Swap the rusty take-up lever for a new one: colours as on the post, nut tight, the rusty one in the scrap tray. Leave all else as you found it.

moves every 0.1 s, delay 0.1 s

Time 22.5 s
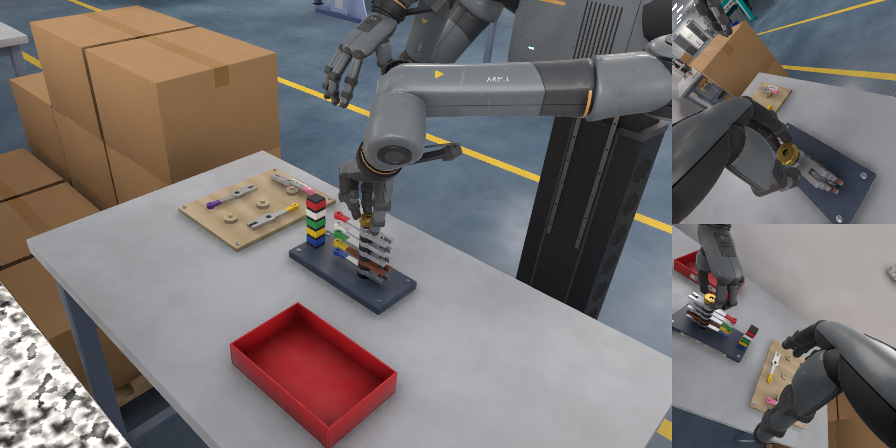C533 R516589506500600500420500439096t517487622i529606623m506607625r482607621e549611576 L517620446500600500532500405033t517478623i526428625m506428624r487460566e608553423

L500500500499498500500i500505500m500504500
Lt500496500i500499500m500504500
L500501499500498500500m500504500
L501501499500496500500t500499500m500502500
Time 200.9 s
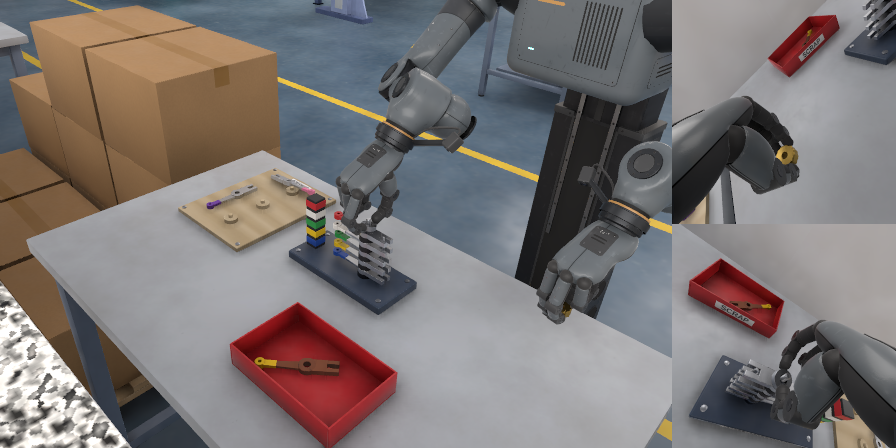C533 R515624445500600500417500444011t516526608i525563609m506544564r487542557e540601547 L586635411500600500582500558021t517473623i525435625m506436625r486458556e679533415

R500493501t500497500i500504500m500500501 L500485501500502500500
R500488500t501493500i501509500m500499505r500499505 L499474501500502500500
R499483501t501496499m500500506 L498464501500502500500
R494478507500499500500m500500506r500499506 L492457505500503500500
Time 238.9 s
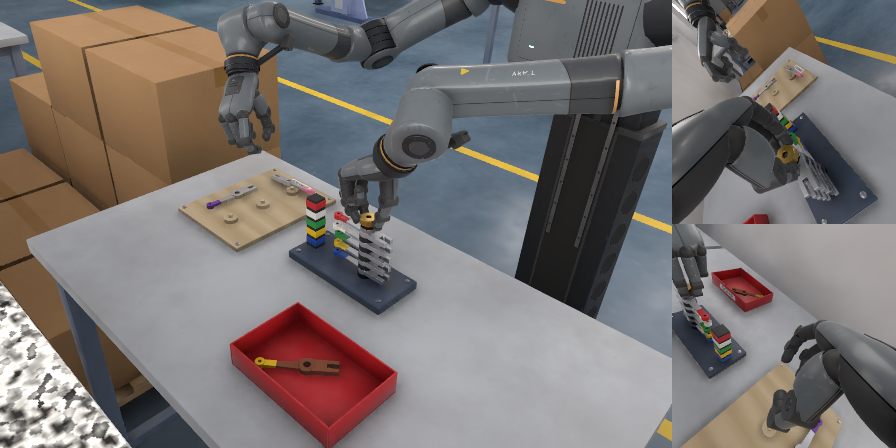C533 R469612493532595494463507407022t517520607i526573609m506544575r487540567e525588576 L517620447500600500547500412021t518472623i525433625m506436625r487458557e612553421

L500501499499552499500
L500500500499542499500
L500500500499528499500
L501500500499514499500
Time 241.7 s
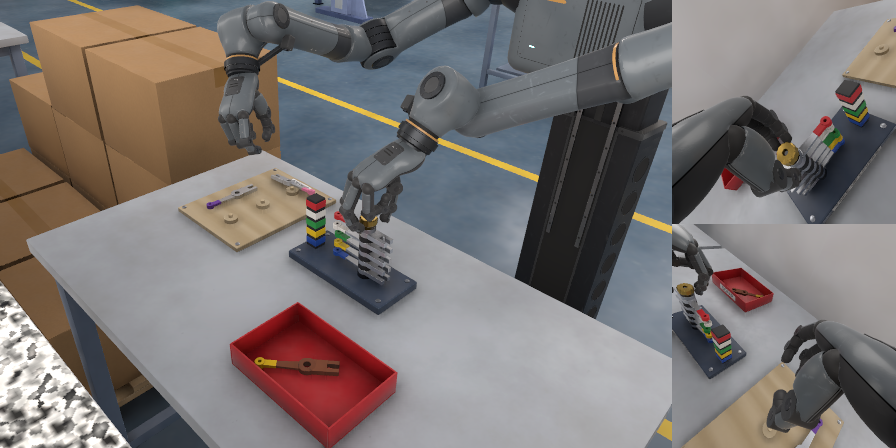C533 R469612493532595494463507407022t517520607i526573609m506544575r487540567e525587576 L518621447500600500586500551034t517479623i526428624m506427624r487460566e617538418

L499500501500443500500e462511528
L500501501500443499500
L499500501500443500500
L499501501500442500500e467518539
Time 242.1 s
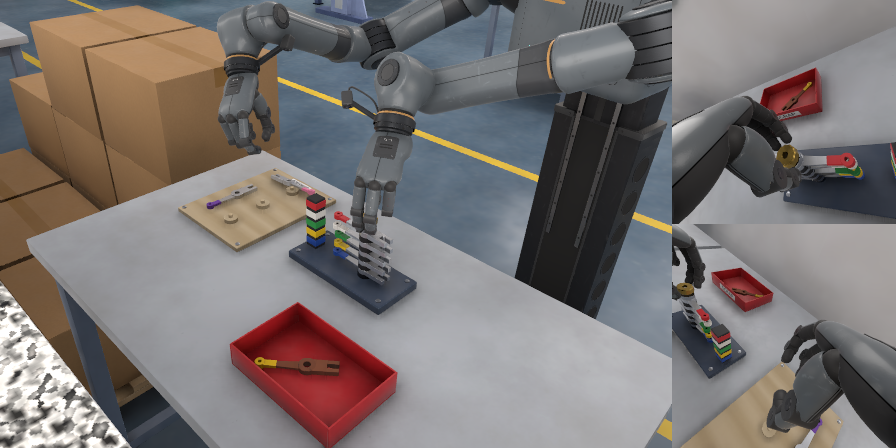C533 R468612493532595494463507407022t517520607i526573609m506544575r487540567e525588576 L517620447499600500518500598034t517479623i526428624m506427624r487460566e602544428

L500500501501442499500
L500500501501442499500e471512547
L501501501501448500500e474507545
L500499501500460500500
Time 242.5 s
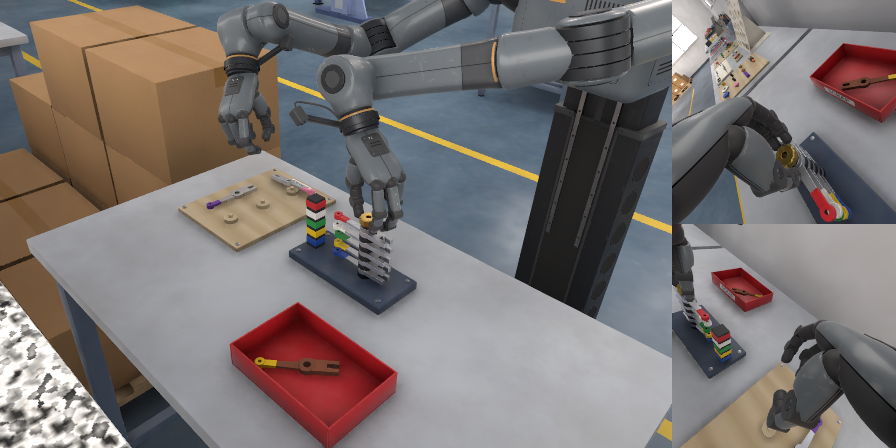C533 R468612493532595494463507407022t517520607i526573609m506544575r487540567e525587576 L517621447500600500431500573034t517479623i526428624m506427624r487460566e587552450

L500499500500474500500
L501500500500488500500
hold
hold
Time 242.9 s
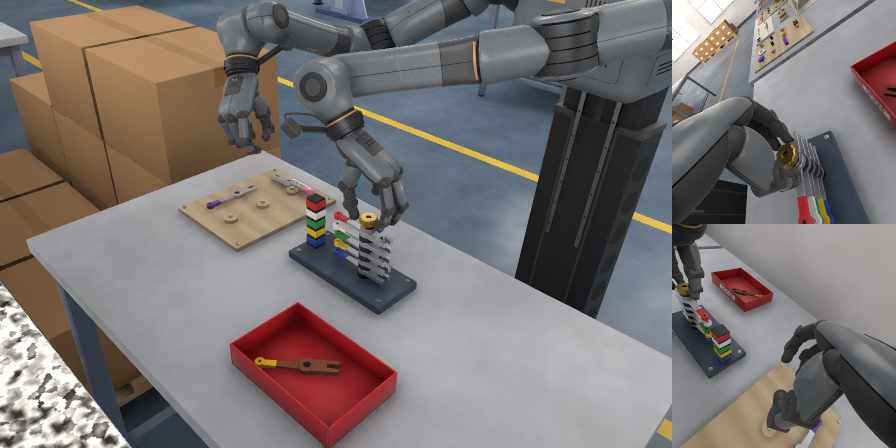C533 R468612493532595494463507407022t517520607i526573609m506544575r487540567e525587576 L517620447500600500416500554034t517479623i526428624m506427624r487460566e584554458

hold
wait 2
L499499500
hold
L499500500
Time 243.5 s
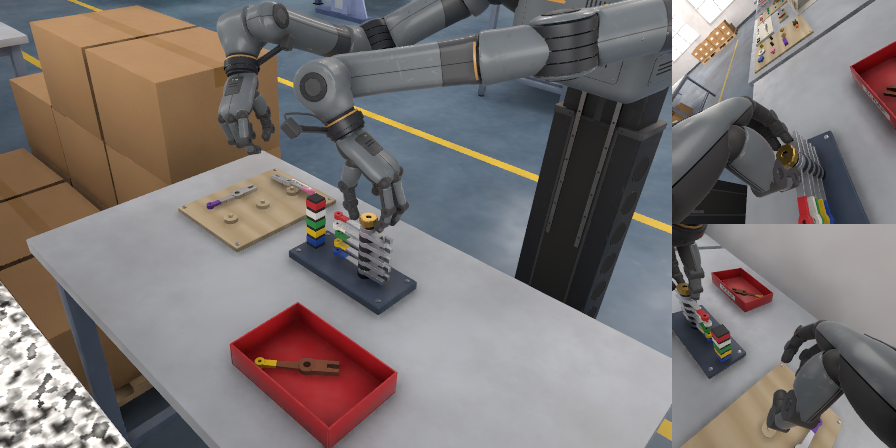C533 R468612493532595494463507407022t517520607i526573609m506544575r487540567e525587576 L517620447500600500416500554034t517479623i526428624m506427624r487460566e584554459

hold
hold
L501500500t500498500i500501500m500501500
L502500500500501500500t500496500i500504500m500504500
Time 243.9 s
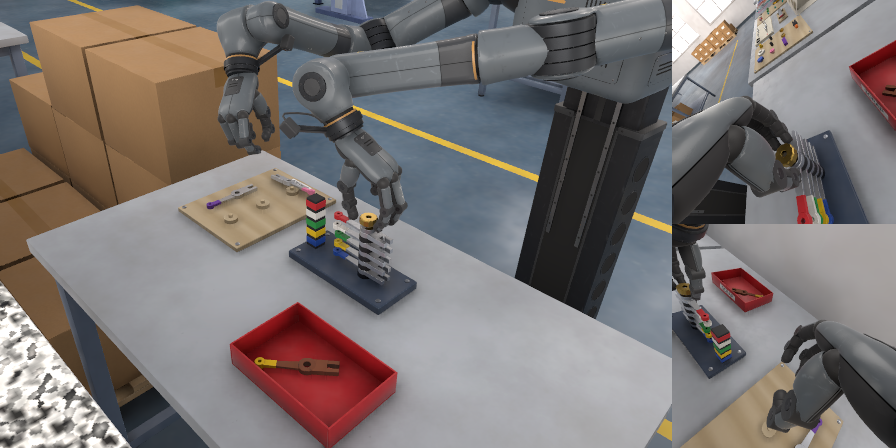C533 R468612493532595494463507407022t517520607i526573609m506544575r487540567e525587576 L517620447500600500416500554034t517479623i526428624m506427624r487460566e584554459

L501499500500502500500t500496500
Lt500496500i500504500m500504500
L500500500500501500500t500497500i500504500m500504500
L500500501500504500500t500497500i500502500m500504500
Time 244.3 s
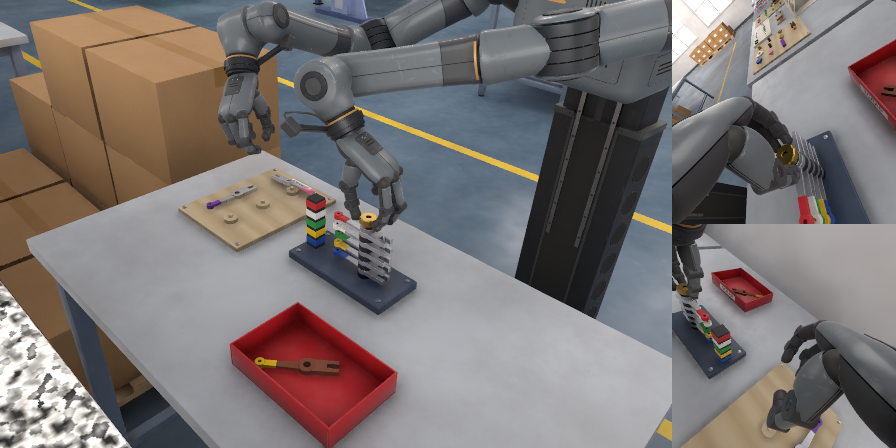C533 R468612493532595494463507407022t517520607i526573609m506544575r487540567e525587576 L517620447500600500417500556027t517475623i525432624m506431624r487460566e584554458

L500500501500513500500t500501500i500499500m500504500
L500500500500525500500t500498500i500502500m500501500
L500500500500539500500t500491498i499507499m500503499r500500498e516485464
L500500500500550500500t501485496i499509498m500506497r500500497
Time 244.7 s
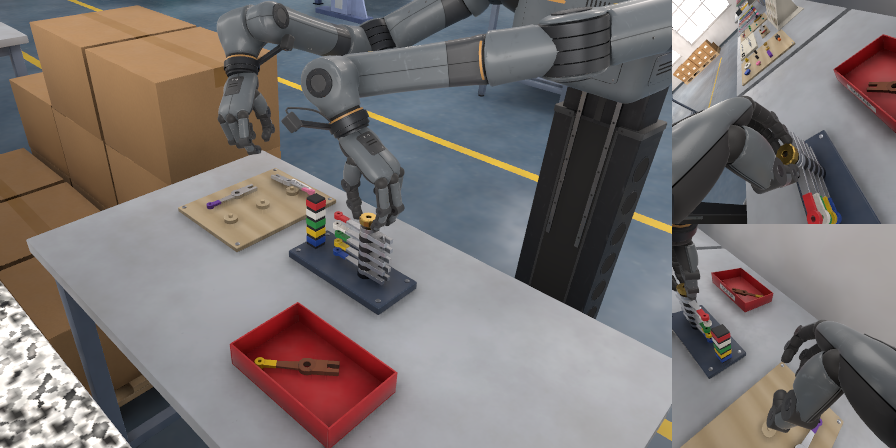C533 R468612493532595494463507407022t517520607i526573609m506544575r487540567e525587576 L517620447500600500435500576024t517473624i525432625m506434625r487460566e588550447

L501500500500556500500t502483495i499510497m500508496e524476459
L501500500500557500500t502483495i499510497m500509497r500500497
L501500500500557500500r500500497
L501499500500557500500r500500497e535483466
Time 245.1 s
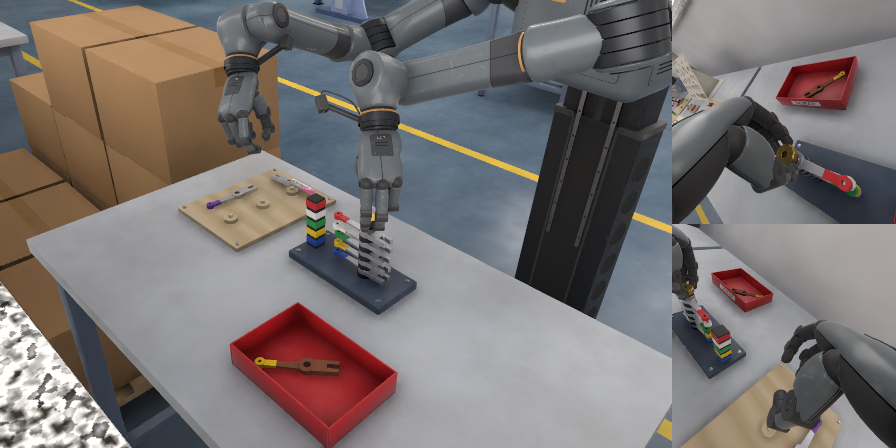C533 R468612493532595494463507407022t517520607i526573609m506544575r487540567e526587576 L517621447500600500512500599021t516472623i525434625m506435624r487460563e600541431

L501500500500557500500r500500497
L500500500500557500500e536486474
L501500500500557500500t502483495r500499497
L501499500500555500500
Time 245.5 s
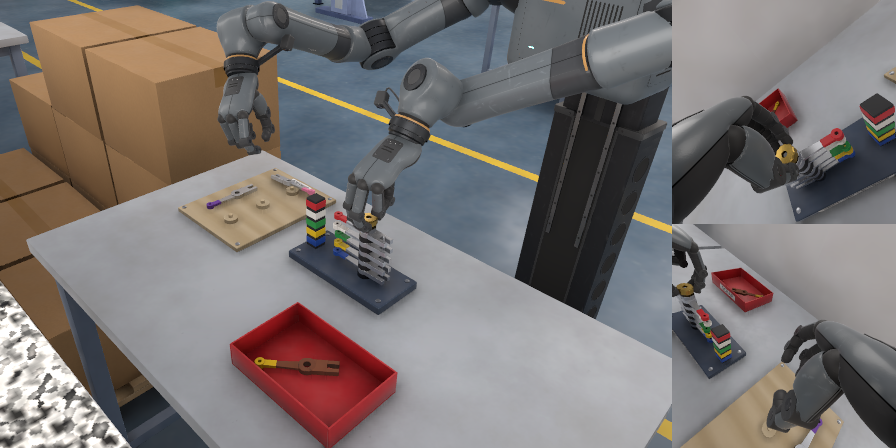C533 R468612493532595494463507407022t517520607i526573609m506544575r487540567e525588576 L518621447500600500577500564021t517472623i525433625m506435624r487460559e611537421

L500499500500546500500e514487494
L500499500501537500500i499511497r500499499
L500499501501533500500
L499499500500529501500
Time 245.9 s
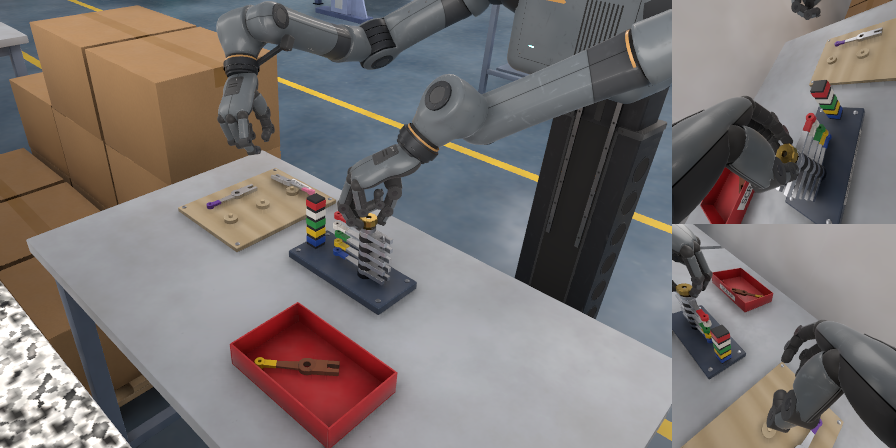C533 R468612493532595494463507407022t517520607i526573609m506544575r487540567e525587576 L518621447501600500600499492021t517471623i525433625m506434624r487458557e617528419

L499498499500522501500e487481513
L498498499499518500500e496502502
L498499500499518500500t502486496i499509498m500507497r500499500
L499499500500518500500t501487497i499507499m500506498e508534487
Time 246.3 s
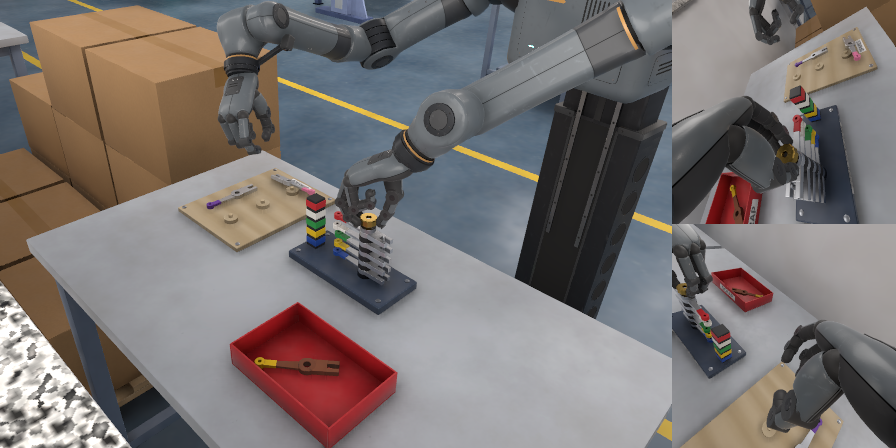C533 R468612493532595494463507407022t517520607i526573609m506544575r487540567e525587576 L518621447500600499593500463021t517472623i525434625m506435624r487458557e615525422

L500499499500518500500t502485496i499508498e507536489
L500500499499520499500t502483495i499509497m500507497e506538493
Re500500499 L499500500499530499500t501482495i499510497m500508497e497551499
L500500499499541499500e485553510
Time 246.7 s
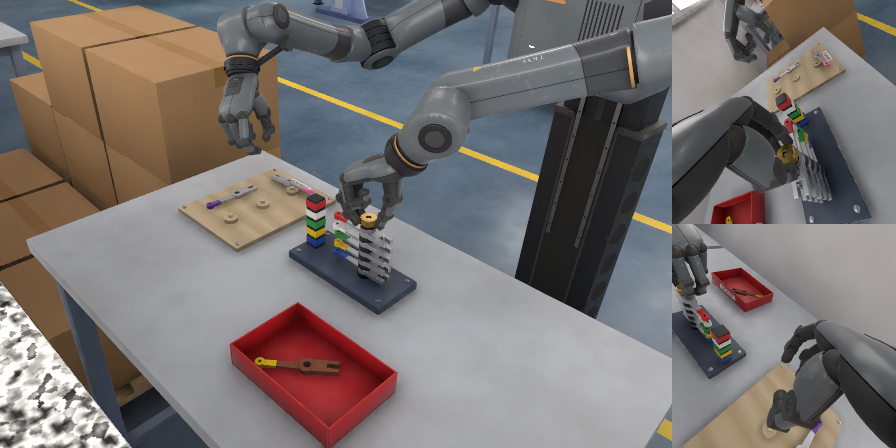C533 R468612493532595494463507407022t517520607i526573609m506544575r487540567e525587576 L518621447500600500579500439021t518472623i525433625m506435624r486457557e618540417

L500501499500548499500t501484496i499508498m500506498
L499501499500553499500t501483495i499510498m500508497
L500501500500549500500i499510497
L500501500499538500500i499511497
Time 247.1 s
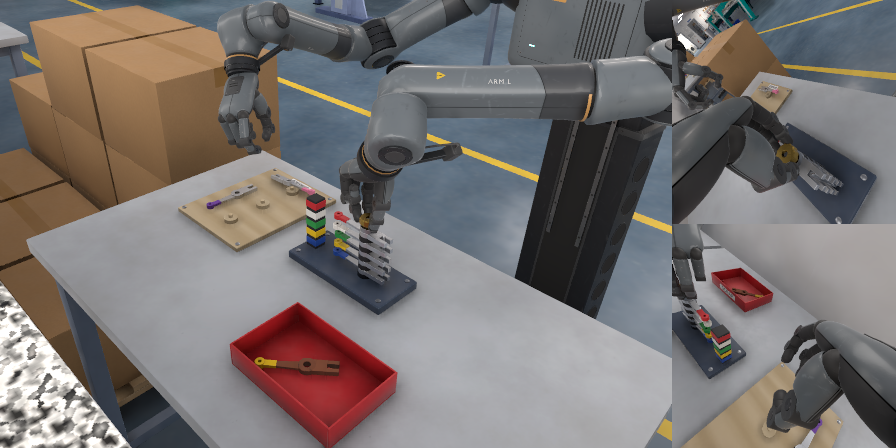C533 R469612493532595494463507407022t517520607i526573609m506544575r487540567e526587576 L517620446500600500522500403021t518472623i525433625m506435624r486457557e606556426

L500500500498524499500
L500500500499511499500
hold
Lt501488497i499507498m500505498
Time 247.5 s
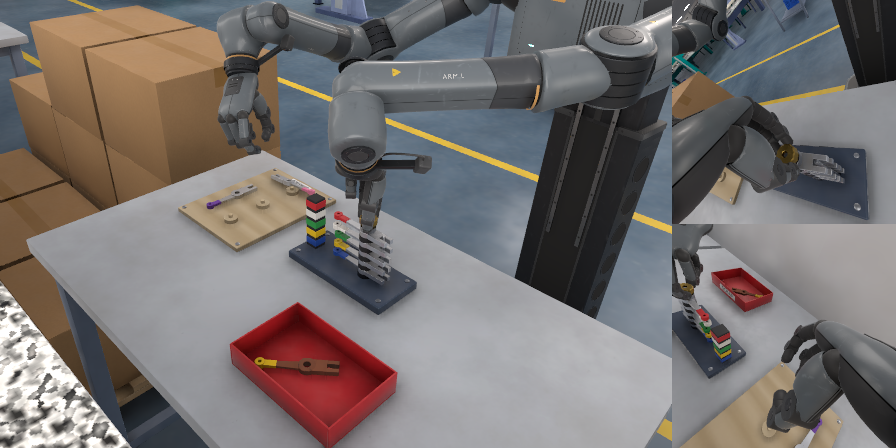C533 R468612493532595494463507407022t517520607i526573609m506544575r487540567e526587576 L517620447500600501484501401021t517472623i525433625m506435624r486457557e594556439

hold
hold
hold
L501501500
hold
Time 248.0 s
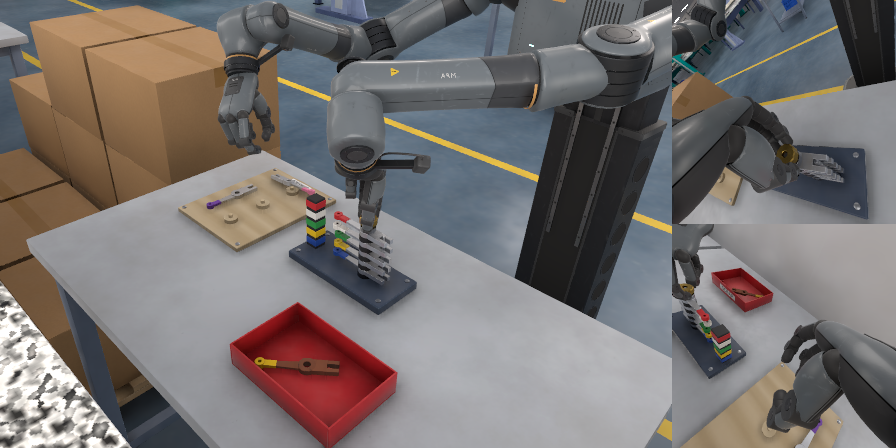C533 R468612493532595494463507407022t517520607i526573609m506544575r487540567e526587576 L517620447500600500484500401021t517472623i525433625m506435624r486457557e594556440

hold
L501501499500499500500t500491498i500505499m500504499
Lt500497500i500501500m500501500
L501501499500498500500t500501500i500499500m500499500
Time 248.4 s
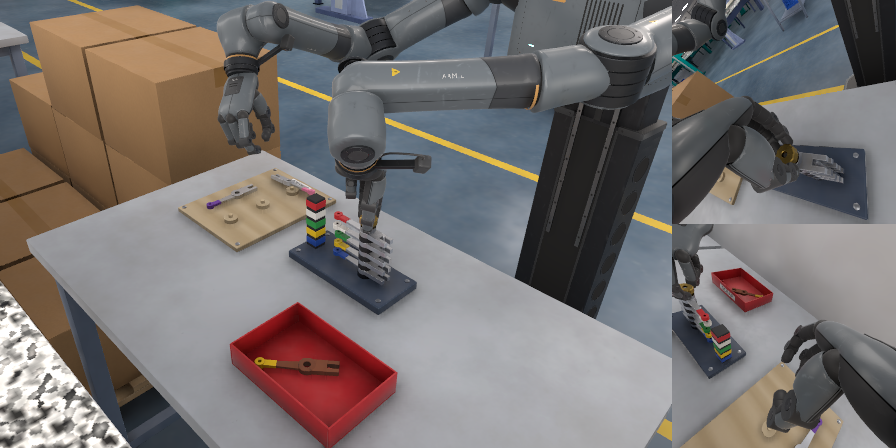C533 R468612493532595494463507407022t517520607i526573609m506544575r487540567e526587576 L517620447500600500485500401022t517472623i525433625m506435625r486457557e594556439

L501501499500496500500t500501500i500499500m500499500
L501501499500487500500t500502500i500498500m500498500e514499481
L500500499500476500500t501502500i500498500m500498500
L501499499500461501500t501504500i500495500m500495500r500501502
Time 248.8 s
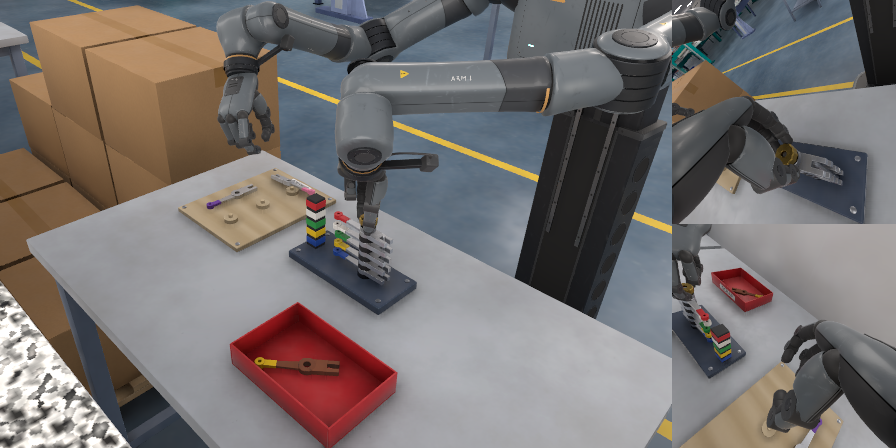C533 R468612493532595494463507407022t517520607i526573609m506544575r487540567e526587576 L517621446500600500499500400026t517475624i526431625m506432625r486457557e597556435

L501499499500449501500t500504500r500501505e549492457
L502499500501449501500r500501505
L501498502501453502500i500500499r500501505e530469478
Re501499500 L499498503501459502500i500501500r500501505e516453489
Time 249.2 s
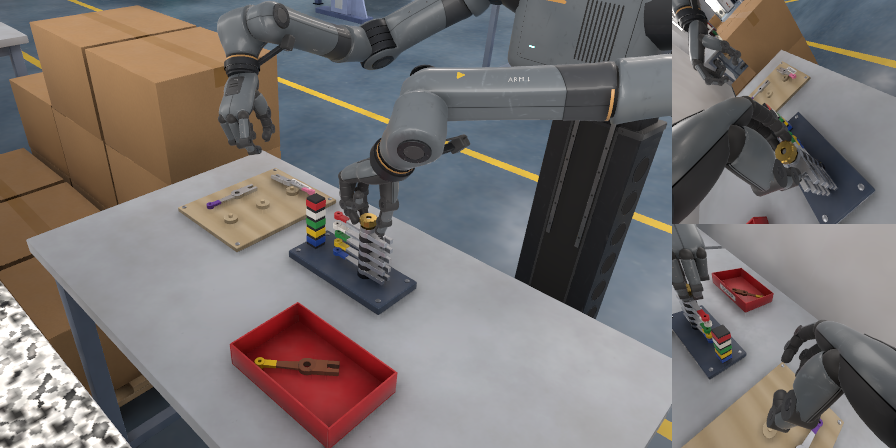C533 R469611493532595494463507407022t517520607i526573609m506544575r487540567e525587576 L518621446501600498569498428035t517479624i526427625m506428625r487458562e618549417

L499498502502468502500i500501500r500501504e504452499
L500499501501474501500
L500498500501477501500e496465508
L501499500501477500500
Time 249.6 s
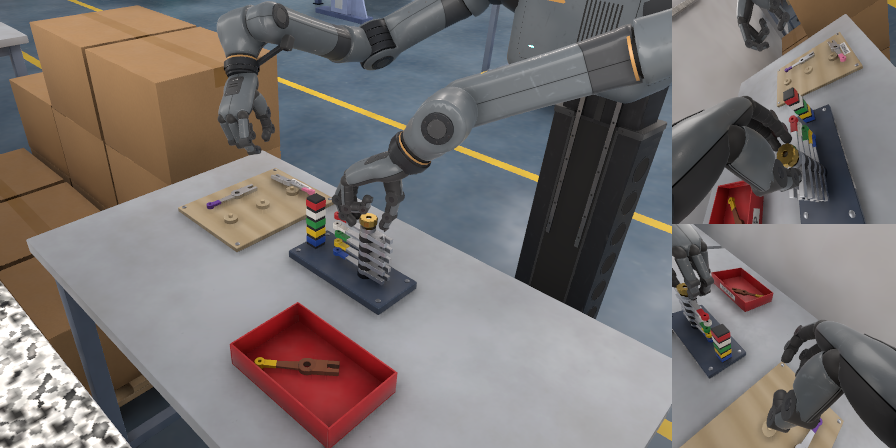C533 R468612493532595494463507407022t517520607i526573609m506544575r487540567e526588576 L518621446500600499591499459034t517479624i526428625m506428625r487459566e618534418

L502500502501474499500
L502501502501468500500
L500500500500464501500
L499500499500459501500e495520500
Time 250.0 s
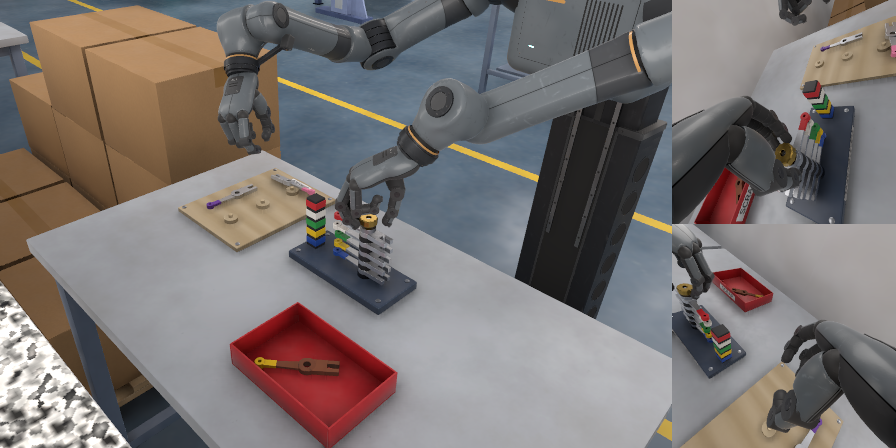C533 R468612493532595494463507407022t517520607i526573609m506544575r487540567e526588576 L518621447501600500600499501034t517479624i526428625m506428625r487459566e619533417

L499500501500452501500
L498499502500445501500e474512514
L498499502500443500500
L499500501500443500500e463512526
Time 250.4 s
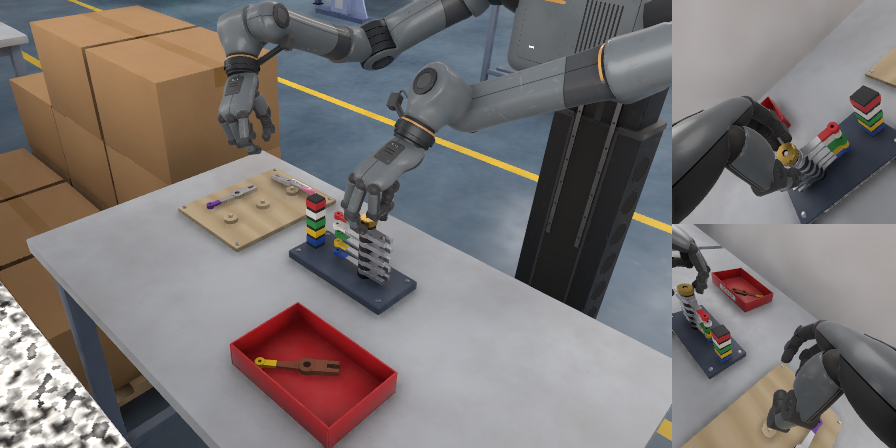C533 R468612493532595494463507407022t517520607i526573609m506544575r487540567e526588576 L518621447500600500573500568034t517479624i526428625m506428625r487459566e614540419

L500501501500443500500
L499500501500442500500e464515536
L499500501501442499500
L499500501501443499500
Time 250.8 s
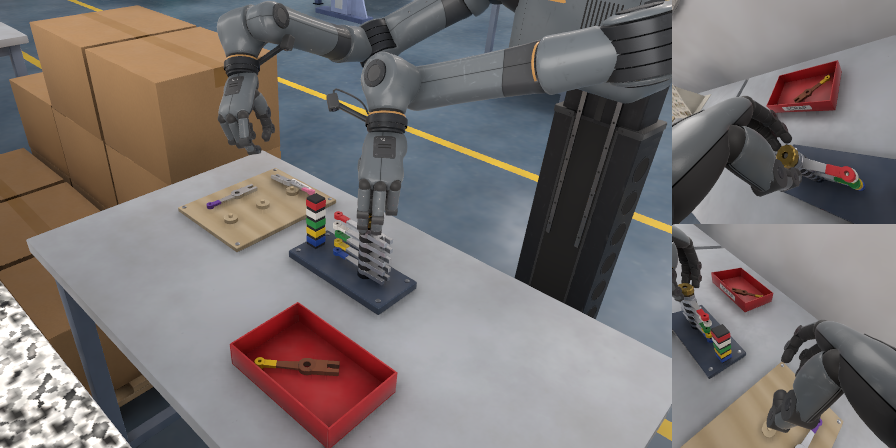C533 R468612493532595494463507407022t517520607i526573609m506544575r487540567e526587576 L517620447499600500486500599034t517479624i526428625m506428625r487459566e595548436

L501502501501443499500e472513545
L501501501500448500500e474505546
L500498501500459500500
L500499501500474500500
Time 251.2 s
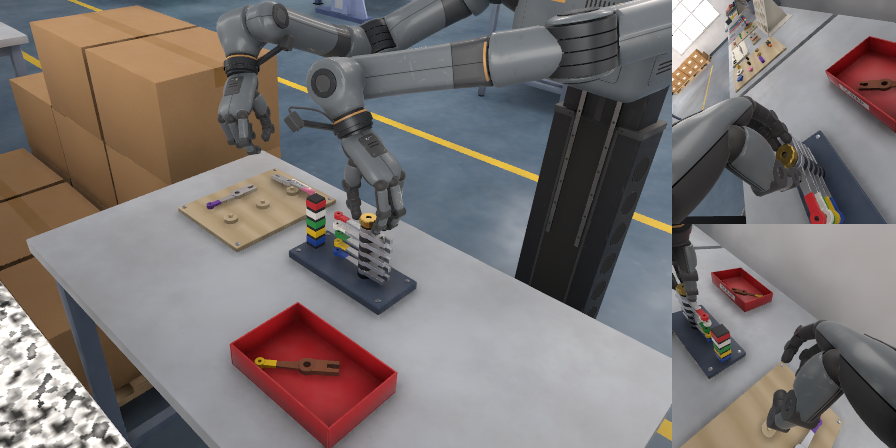C533 R468612493532595494463507407022t517520607i526573609m506544575r487540567e526587576 L517621447500600500422500563034t517479624i526428625m506428625r487459566e585553454

L501500500500488500500
L501500499
hold
hold
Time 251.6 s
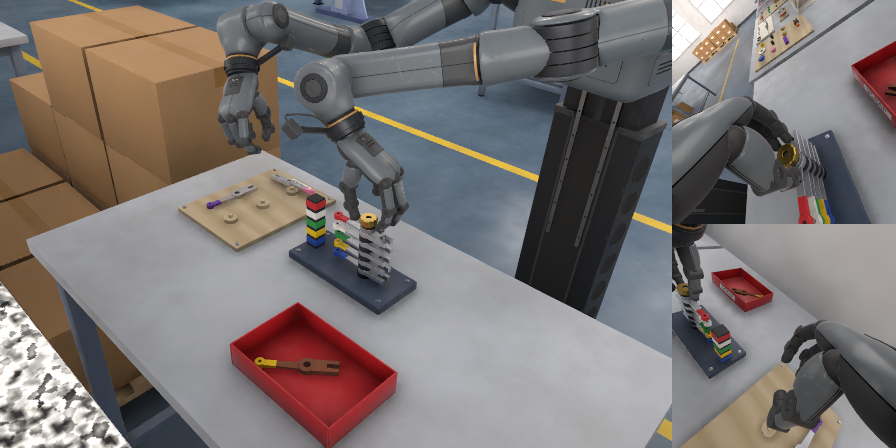C533 R468612493532595494463507407022t517520607i526573609m506544575r487540567e526587576 L518621447500600500416500554034t517479624i526428625m506428625r487459566e584554458

hold
hold
L499499500
hold
hold
